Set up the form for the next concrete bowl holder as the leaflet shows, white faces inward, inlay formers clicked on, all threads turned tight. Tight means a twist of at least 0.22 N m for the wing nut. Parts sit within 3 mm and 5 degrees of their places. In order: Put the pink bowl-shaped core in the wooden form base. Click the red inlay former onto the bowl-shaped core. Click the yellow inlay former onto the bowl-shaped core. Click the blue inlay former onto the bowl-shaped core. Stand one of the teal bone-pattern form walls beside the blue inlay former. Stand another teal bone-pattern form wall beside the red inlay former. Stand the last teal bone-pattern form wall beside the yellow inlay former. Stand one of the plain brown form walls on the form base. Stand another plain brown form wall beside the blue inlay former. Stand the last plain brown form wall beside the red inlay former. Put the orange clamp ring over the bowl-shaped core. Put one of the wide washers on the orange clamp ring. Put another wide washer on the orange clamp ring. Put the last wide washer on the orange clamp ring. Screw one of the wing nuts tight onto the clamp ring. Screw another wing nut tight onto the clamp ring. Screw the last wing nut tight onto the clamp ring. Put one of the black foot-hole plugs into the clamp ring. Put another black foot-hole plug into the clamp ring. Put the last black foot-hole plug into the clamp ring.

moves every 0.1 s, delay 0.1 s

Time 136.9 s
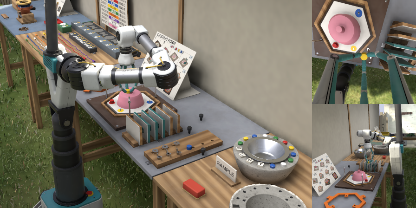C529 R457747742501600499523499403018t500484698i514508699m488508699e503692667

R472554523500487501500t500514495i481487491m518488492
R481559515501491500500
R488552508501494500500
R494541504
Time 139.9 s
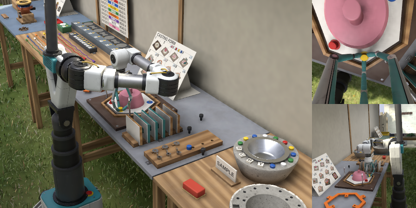C529 R447779750497600500539501408016t500486697i513508697m488506698e505710682

hold
hold
R500498500
R500496500
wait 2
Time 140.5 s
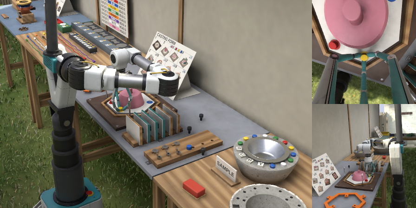C529 R447779750497600500539501408016t500486697i513508698m488506698e505710682

Ri463478481m538479479
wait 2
R500496500t500515495i481488492m520489491
R500495500t500501500i499500500m500500501
Rt500499500i501501500m499500500
Rt500499500i501501500m499501500
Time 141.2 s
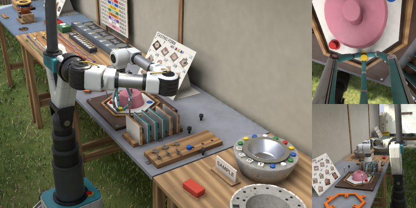C529 R447778750497600500539501408019t500484698i514508698m487507699e505710682

Rt500499499i501501499m499501499
R498496501t500499499i502501500m499501499
R498488500t500494500i505502500m494504499
R499477500t500493501i505503501m494504500
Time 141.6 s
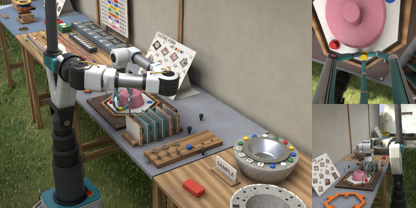C529 R448777750497600500539501408024t500481697i516510698m484509698e506709682

R501459498t500495502i504502501m495503501
R504445494
R510437488i502501501m499501501
R517437480e494467465
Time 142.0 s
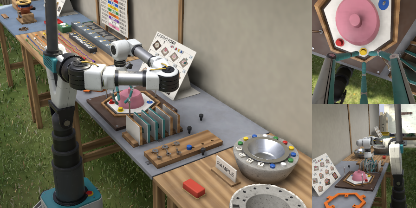C529 R449761748498600501539501408037t500475699i521512699m478512699e506701680

R526444471
R533453463
R539465456499500499500
R544476452
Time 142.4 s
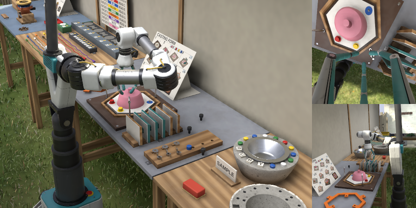C529 R459745737497600501539502408038t500475699i522513700m478513700e502694661

R546486450
R547494449
R547501448
R547506448
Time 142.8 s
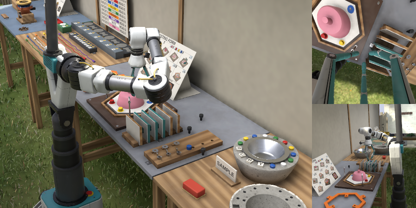C529 R473742722498600501539501408038t500475699i522513700m478513700e495696643

R547510449
R546513449500500498500
R546515449
R546515449
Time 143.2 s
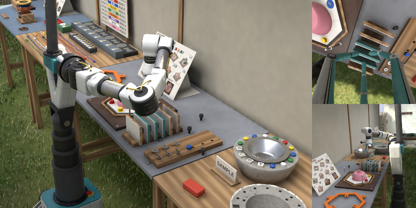C529 R489746705498600501539501408038t500475699i522513700m478513700e481700624

R547516449
R547516449
R547516449499501498500
R546516449
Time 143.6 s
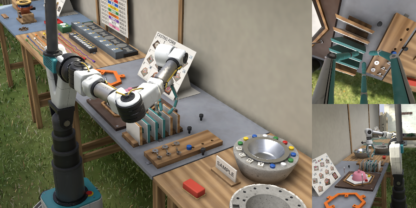C529 R505751689498600501539501408038t500475699i522513700m478513700e468700612

R546517450
R546519450
R544524452e490502492
R540528455e494504494
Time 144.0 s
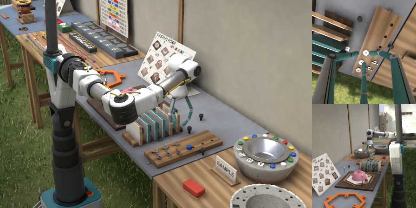C529 R520758672499600500538501408038t500475699i522513700m478513700e462700607

R531529466
R520527477
R510518488
R503509495
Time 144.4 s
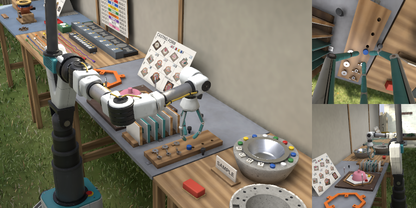C529 R531767661499600500538501408038t500475699i522513700m478513700e460701606

hold
hold
hold
hold
hold
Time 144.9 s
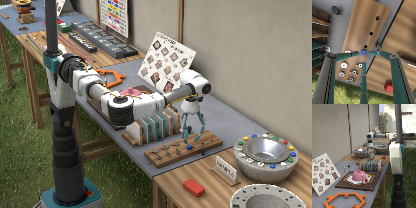C529 R531769660500600500538500408038t500475699i522513700m478513700e460701606

R499507501
R499517502
R499525502
R499526501
R499519501
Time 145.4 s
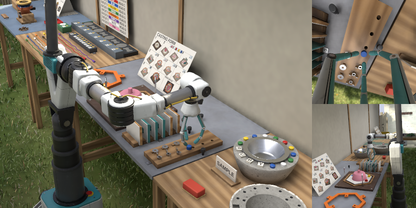C529 R531773660500600500538500408038t500475699i522513700m478513700e460701606

hold
hold
R498500500
R498499500
